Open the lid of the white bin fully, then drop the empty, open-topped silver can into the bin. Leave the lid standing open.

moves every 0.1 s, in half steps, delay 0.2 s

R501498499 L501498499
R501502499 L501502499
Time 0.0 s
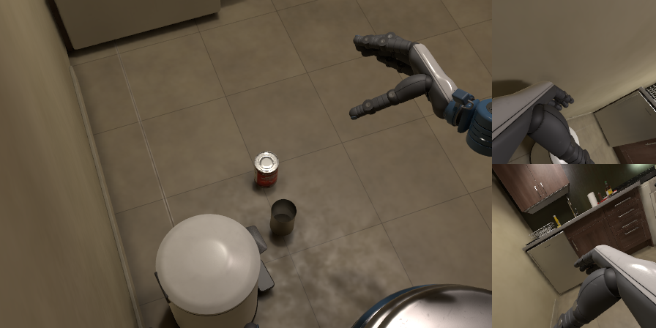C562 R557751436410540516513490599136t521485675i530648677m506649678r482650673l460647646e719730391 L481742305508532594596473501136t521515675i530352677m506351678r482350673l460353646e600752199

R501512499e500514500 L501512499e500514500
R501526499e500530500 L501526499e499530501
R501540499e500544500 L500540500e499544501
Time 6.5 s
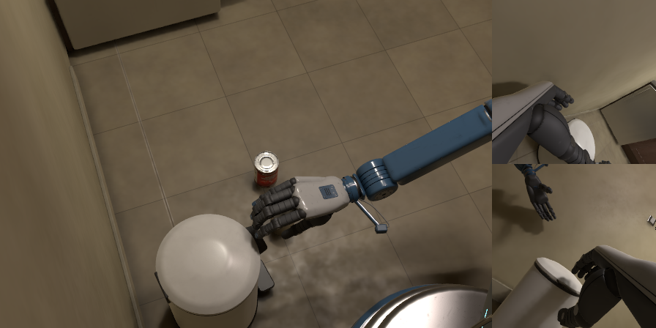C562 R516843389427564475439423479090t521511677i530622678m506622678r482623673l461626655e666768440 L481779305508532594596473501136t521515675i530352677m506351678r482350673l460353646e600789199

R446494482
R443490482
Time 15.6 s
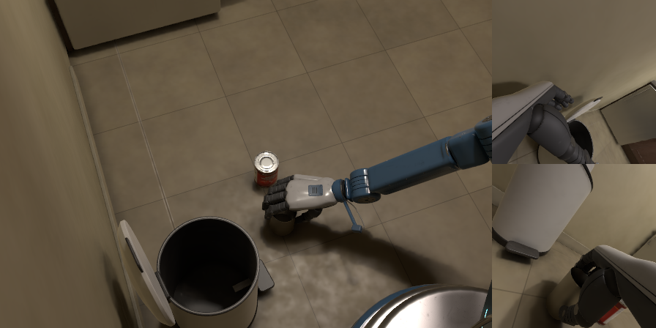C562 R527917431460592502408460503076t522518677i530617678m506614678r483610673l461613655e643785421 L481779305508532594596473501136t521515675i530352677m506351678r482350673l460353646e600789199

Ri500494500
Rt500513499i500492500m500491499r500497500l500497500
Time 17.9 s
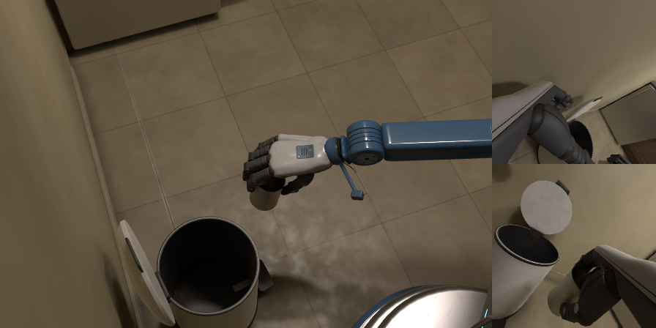C562 R511835415461592499408461498069t522522677i530612678m506612678r483607673l461610655e672782419 L481779305508532594596473501136t521515675i530352677m506351678r482350673l460353646e600789199

R443420438500498503500
R440430430499496501500
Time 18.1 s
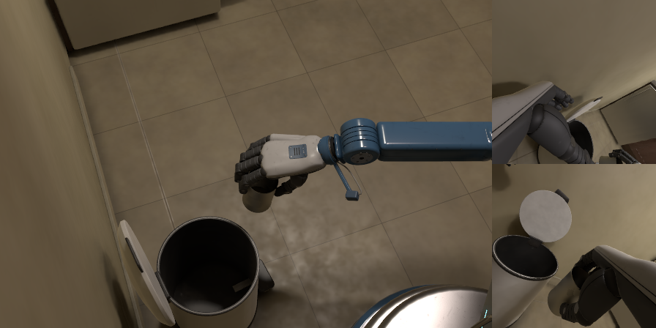C562 R505826409461592499408461497069t522522677i530612678m506612678r483607673l461610655e667785416 L481779305508532594596473501136t521515675i530352677m506351678r482350673l460353646e600790199

R437440424
R432456420500496500500
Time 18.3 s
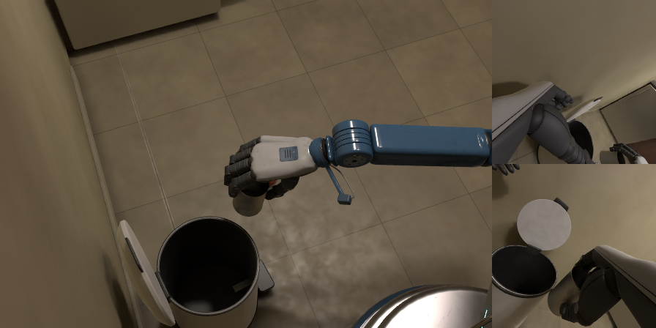C562 R499819402461592499408461496069t522522677i530612678m506612678r483607673l461610655e660788413 L481779305508532594596473501136t521515675i530352677m506351678r482350673l460353646e600790199

R429472418
R429496415
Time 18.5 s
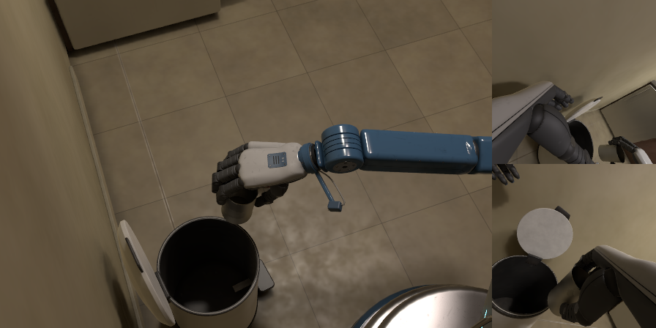C562 R493814394461592498408461495069t522522677i530612678m506612678r483607673l461610655e651791409 L481779305508532594596473501136t521515675i530352677m506351678r482350673l460353646e600790199

R433522416500496503500
R441552426
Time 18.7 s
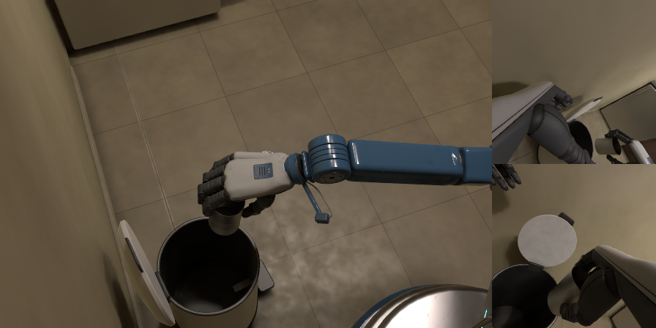C562 R485813386461592498408461494069t522522677i530612678m506612678r483607673l461610655e643794403 L481779305508532594596473501136t521515675i530352677m506351678r482350673l460353646e600790199

R451574441
R466592454499498501500
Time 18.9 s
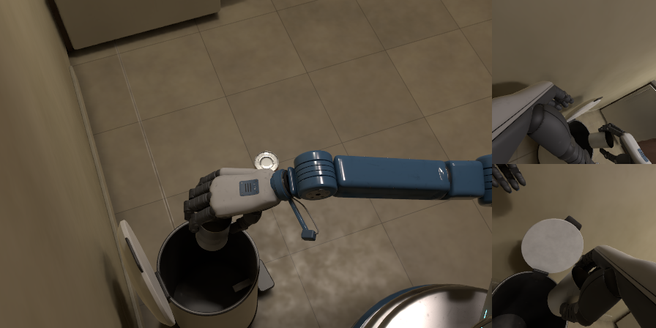C562 R478818378461592498408461493069t522522677i530612678m506612678r483607673l461610655e637796397 L481779305508532594596473501136t521515675i530352677m506351678r482350673l460353646e600790199

R478602471
R490594485
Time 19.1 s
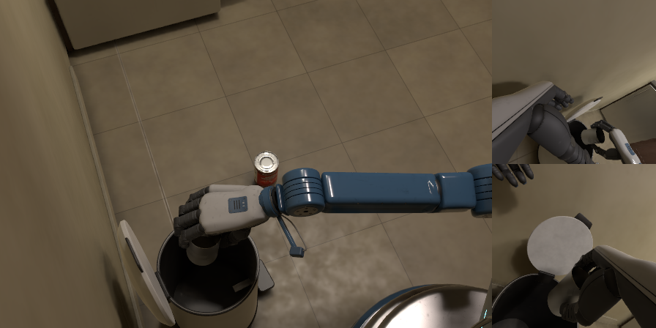C562 R474827372461592497408461492069t522522677i530612678m506612678r483607673l461610655e634797392 L481779305508532594596473501136t521515675i530352677m506351678r482350673l460353646e600790199

R498576493
R503546500
